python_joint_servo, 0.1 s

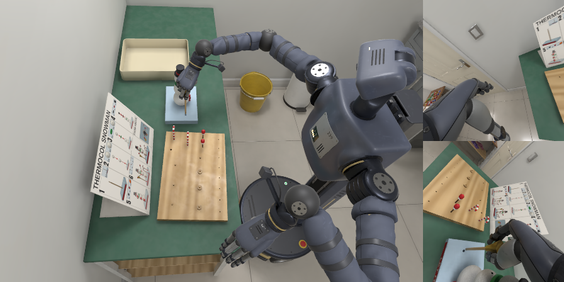R joints 62 69 -59 91 -82 60 130, 573 -366 172, 21 -11 -97, 49 87 0, 13, tips 15 31 124, 24 58 126, 6 59 125, -11 42 56, -22 42 51. L joints 96 69 -65 124 73 -105 70, 462 315 349, 0 0 -100, -92 -38 0, 96, tips 15 12 123, 21 -106 124, 4 -106 125, -13 -107 122, -28 -104 102. Torso joints 691. Base. Camera 619 469 1090, -12 -53 -84, -99 11 7
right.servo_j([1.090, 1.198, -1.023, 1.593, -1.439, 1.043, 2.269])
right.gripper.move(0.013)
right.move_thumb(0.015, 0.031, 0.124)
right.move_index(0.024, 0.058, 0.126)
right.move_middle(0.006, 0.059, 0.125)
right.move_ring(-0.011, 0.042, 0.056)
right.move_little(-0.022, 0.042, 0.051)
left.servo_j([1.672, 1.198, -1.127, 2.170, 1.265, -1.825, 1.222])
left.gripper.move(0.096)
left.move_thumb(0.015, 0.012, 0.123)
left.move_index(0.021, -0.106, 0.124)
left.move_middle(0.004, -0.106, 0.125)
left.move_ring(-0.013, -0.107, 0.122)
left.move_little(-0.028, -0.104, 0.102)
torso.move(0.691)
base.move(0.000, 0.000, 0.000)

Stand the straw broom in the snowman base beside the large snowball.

right.servo_j([1.086, 1.201, -1.028, 1.604, -1.454, 1.034, 2.275])
right.gripper.move(0.000)
right.move_thumb(0.016, 0.041, 0.121)
right.move_index(0.022, 0.052, 0.123)
right.move_middle(0.006, 0.055, 0.124)
